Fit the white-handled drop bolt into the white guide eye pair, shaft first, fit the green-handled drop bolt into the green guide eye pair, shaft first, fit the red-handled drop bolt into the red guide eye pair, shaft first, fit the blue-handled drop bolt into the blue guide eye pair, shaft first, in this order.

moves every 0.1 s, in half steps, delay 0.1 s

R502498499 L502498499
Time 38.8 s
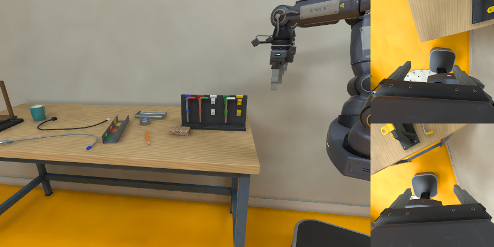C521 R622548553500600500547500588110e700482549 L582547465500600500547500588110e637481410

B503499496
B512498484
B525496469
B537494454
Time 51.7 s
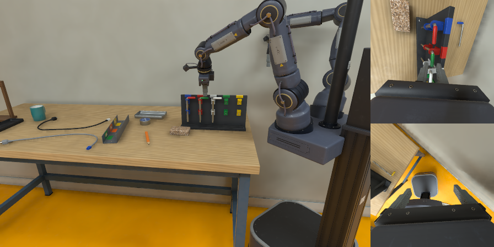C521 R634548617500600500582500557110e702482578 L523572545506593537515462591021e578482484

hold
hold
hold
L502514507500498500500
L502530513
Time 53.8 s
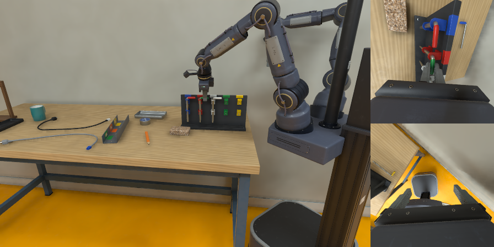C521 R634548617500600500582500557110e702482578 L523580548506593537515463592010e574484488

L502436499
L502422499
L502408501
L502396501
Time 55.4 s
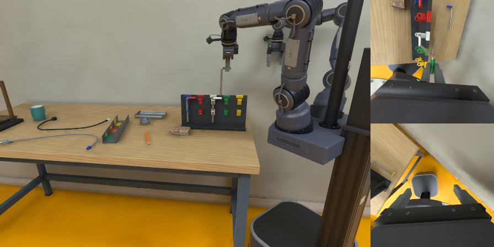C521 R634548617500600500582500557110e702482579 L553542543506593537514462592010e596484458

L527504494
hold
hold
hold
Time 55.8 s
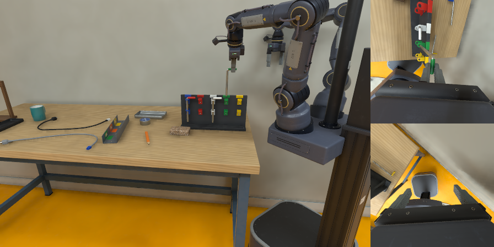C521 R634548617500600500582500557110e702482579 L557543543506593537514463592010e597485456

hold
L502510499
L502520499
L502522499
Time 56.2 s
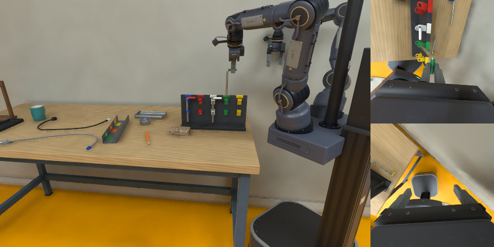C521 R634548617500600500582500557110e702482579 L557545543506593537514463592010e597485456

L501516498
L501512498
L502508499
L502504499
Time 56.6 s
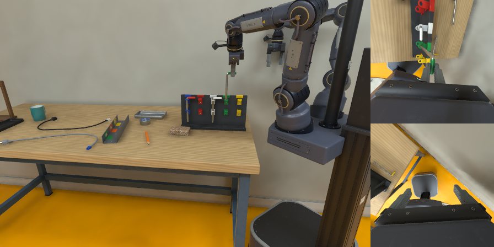C521 R634548617500600500582500557110e702482578 L557548543506593537514463592010e597485457

hold
hold
hold
L502522499
L502546499
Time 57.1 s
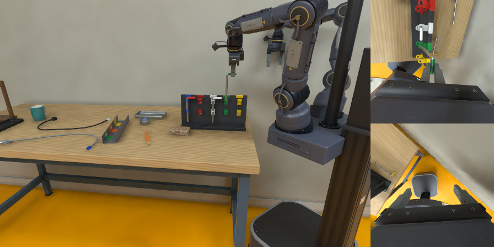C521 R634548617500600500582500557110e702482578 L557549543506593537514463592010e597484457

L503562497
L501564496
L501564498
L501568498
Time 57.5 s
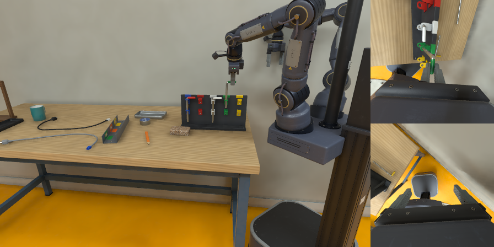C521 R634548617500600500582500557110e702482578 L557560543506593537515462592010e596484459

L501566498
L502564499
L502550499
L501534498
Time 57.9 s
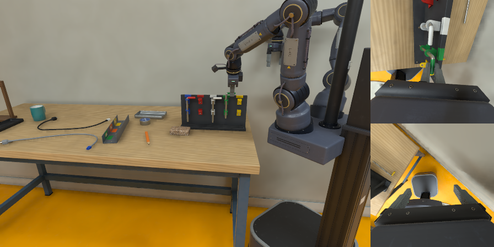C521 R634548617500600500582500557110e702482578 L557575543506593537514463592010e592482465

L502516499
hold
hold
hold
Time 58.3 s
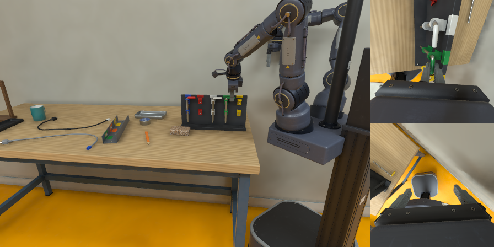C521 R634548617500600500582500557110e702482578 L557580543506593537514463592010e590482467

L502498499
L502498499500500500511
hold
hold
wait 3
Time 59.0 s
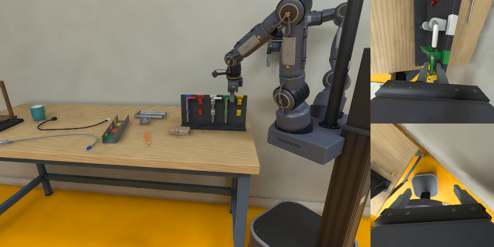C521 R634548617500600500582500557110e702482579 L557579543506593537514463592021e590482467

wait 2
L499474489
L491452483
L460456488
L427474499
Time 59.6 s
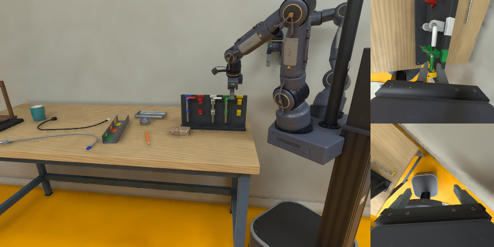C521 R634548617500600500582500557110e702482578 L556574541506593537514463592021e593482464

L405488511
R500500500 L400496514
L400500514
L399500516
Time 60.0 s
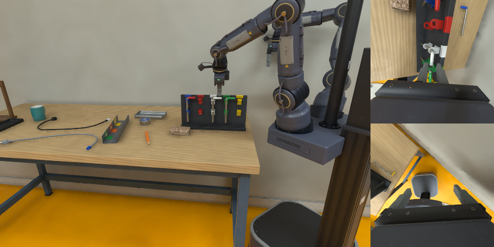C521 R634548617500600500582500557110e702482578 L538571543507593537514463592021e586481474

L401500516
L406500513
L421500512
L434500509e463518547
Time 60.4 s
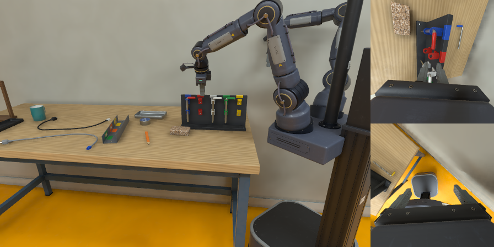C521 R634548617500600500582500557110e702482578 L515571546507593537514463592021e572484491

L454500507
L472498504
L487498500
hold
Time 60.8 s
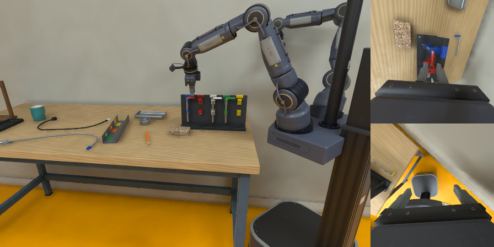C521 R634548617500600500582500557110e702482578 L506572548506593537514463592021e568487495

hold
L505514506
L505528512499502502500
L504534514
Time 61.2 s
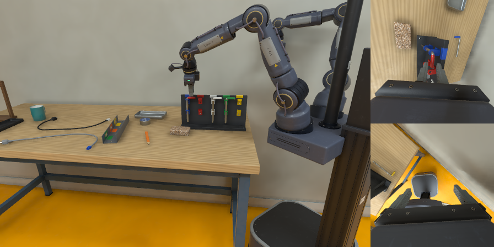C521 R634548617500600500582500557110e702482578 L506573548506593537514463592021e567487496

L503528511
L504520507502500501500
L505510504
L502502501
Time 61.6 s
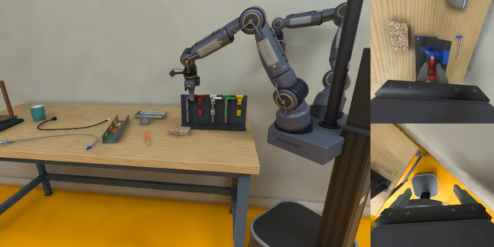C521 R634548617500600500582500557110e702482578 L506579551506593537516463591021e565488499

hold
hold
L502498499500500500479
hold
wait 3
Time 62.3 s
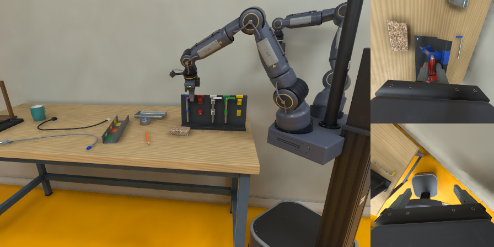C521 R634548617500600500582500557110e702482578 L506580551506593537516462591021e565489499

hold
hold
hold
L502480499
L502460499
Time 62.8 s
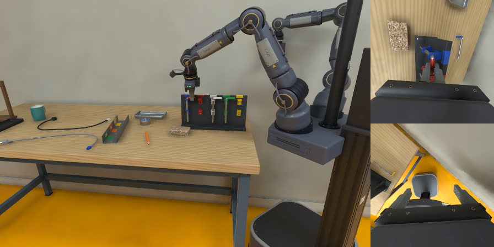C521 R634548617500600500582500557110e702482578 L506580551506593537515463591010e565489499

L502436499
L502424499
L502404499
L502396499
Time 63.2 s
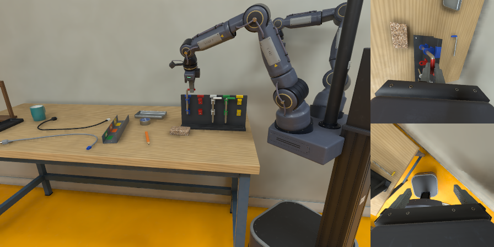C521 R634548617500600500582500557110e702482578 L506566551506593537516462591010e568486496

L502398501
L502406501
L506426500
L513448498
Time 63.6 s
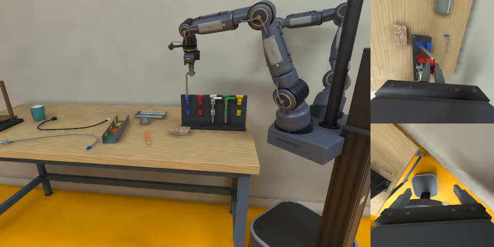C521 R634548617500600500582500557110e702482578 L506546551506593537516463591010e572484493

L530468492
L547486489
L560500489
L564506490
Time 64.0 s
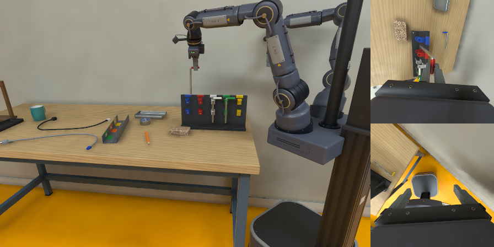C521 R634548617500600500582500557110e702482578 L515541549506593537516462591010e578482486

L555508491
L540508493
L520504496
L507502496
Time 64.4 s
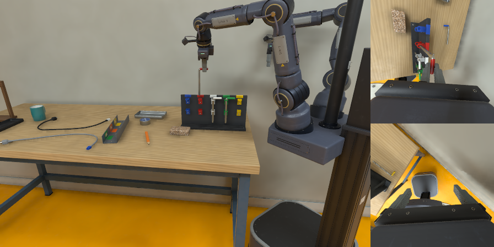C521 R634548617500600500582500557110e702482578 L523543548506593537516462591010e582481480

hold
hold
hold
L502510499
L502522499
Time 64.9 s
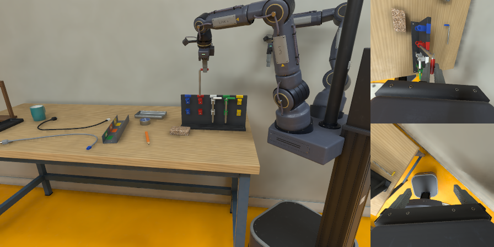C521 R634548617500600500582500557110e702482578 L523543548506593537516462591010e582481480

L501522498
L501514498
L502510499
L502510499
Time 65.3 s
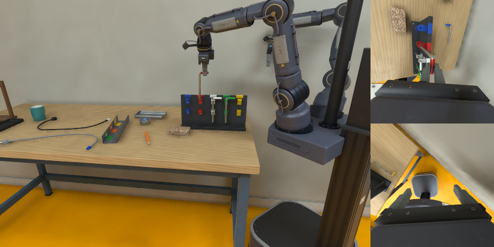C521 R634548617500600500582500557110e702482578 L523548548506593537515462591010e582481480

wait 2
L502498499
hold
L502502499
L502520499
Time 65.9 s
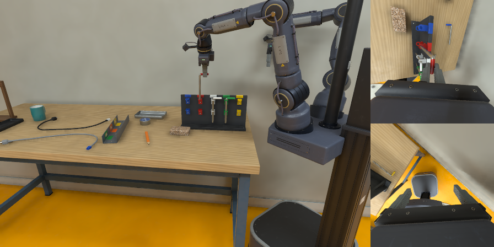C521 R634548617500600500582500557110e702482578 L523549548506593537516462591010e582481480

L501542498
L501558498
L502566499
L502568499
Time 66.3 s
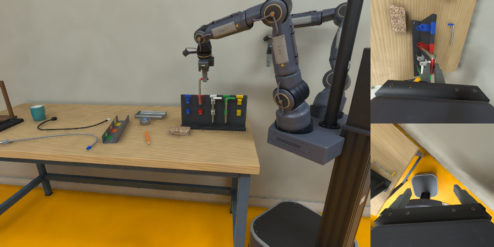C521 R634548617500600500582500557110e702482578 L523557548506593537516462591010e581482482

L502566499
L502566499
L501564498
L501550498
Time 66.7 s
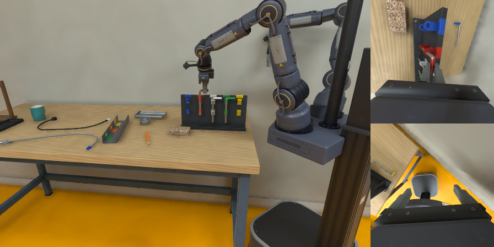C521 R634548617500600500582500557110e702482578 L523573548506593537516462591010e576483487

L501532498
L501514498
hold
hold
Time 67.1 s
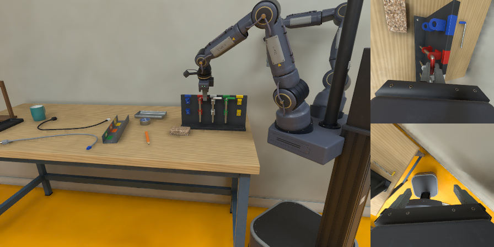C521 R634548617500600500582500557110e702482578 L523579548506593537516462591010e575483489

hold
L502498499500500500511
hold
hold
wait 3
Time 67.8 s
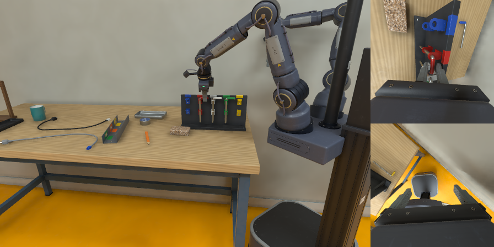C521 R634548617500600500582500557110e702482578 L523579548506593537516462591021e574483489

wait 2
L500468494500500500509
L495436494
L485420514501504502500
L475424542501512504500
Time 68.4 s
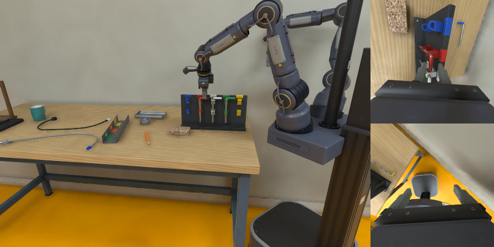C521 R634548617500600500582500557110e702482578 L522573547506593537515462591030e577483487

L468456564498522508500
L466490571499532510500
L471508569500536513500
L473510561500538515500
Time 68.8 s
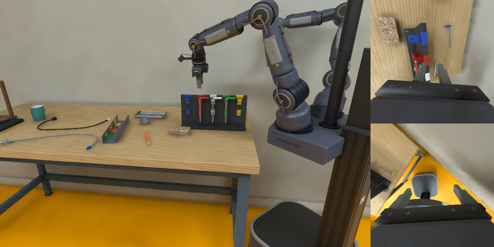C521 R634548617500600500582500557110e702482579 L516564559507593536530464588030e572484494

L474508557500538515500
L474510557500538515500
L474510559500538515500e473528556
L476510558500536515500
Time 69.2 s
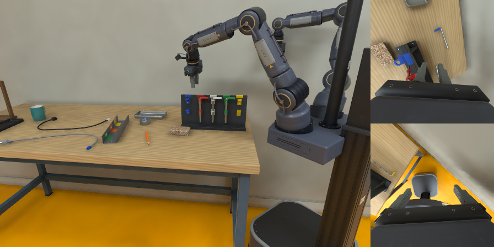C521 R634548617500600500582500557110e702482578 L509566573507594533560470574030e564491509

L477510556500536515500
L477512556500538513500
L475516555500538513500
L476522553500536515500
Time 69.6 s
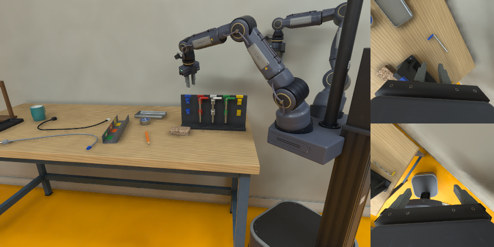C521 R634548617500600500582500557110e702482578 L504569584507595531578476557030e559497517

L478530552500538515500
L481536549500538515500
L483542543500536515500
L485546537500536515500
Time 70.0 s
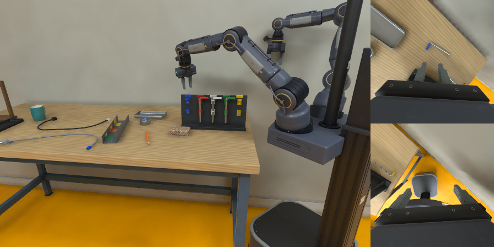C521 R634548617500600500582500557110e702482578 L499576597506596528594486530030e552509529

L489552530500536513500
L492560525500536513500
L494572521500536515500
L495582515500534513500
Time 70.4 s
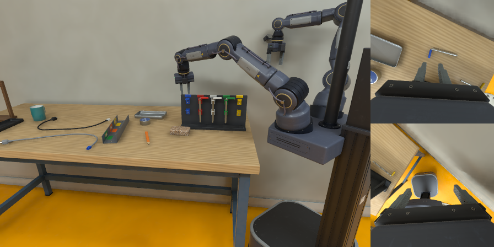C521 R634548617500600500582500557110e702482578 L497586602504596526599493508030e550516533

L499586510500522508500
L500576506501510504500
L503556505501504502500
L502536501
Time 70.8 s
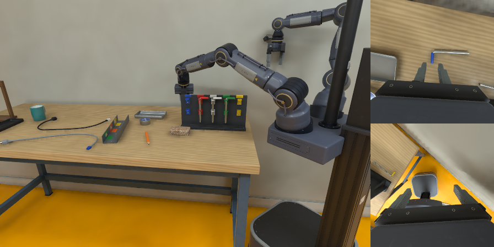C521 R634548617500600500582500557110e702482578 L496604605503597526600500490030e547524537

L502516499
hold
hold
hold
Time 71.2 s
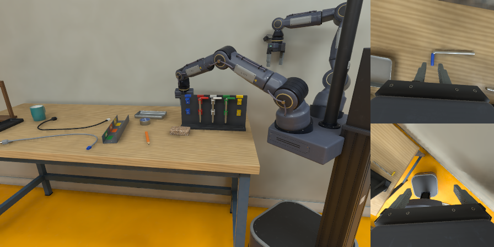C521 R634548617500600500582500557110e702482578 L496609606502597526599500490030e546526537

hold
L503520505500492500500
L505542510500484500500
L505550512500488500500
L503542509
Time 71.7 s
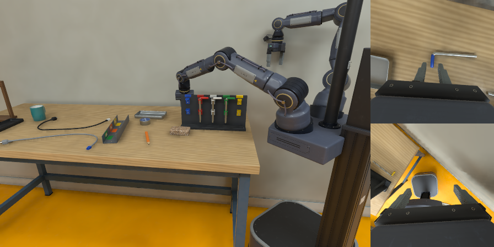C521 R634548617500600500582500557110e702482578 L496613607501597526600500495030e546528539

L501526504
L501512502
hold
hold
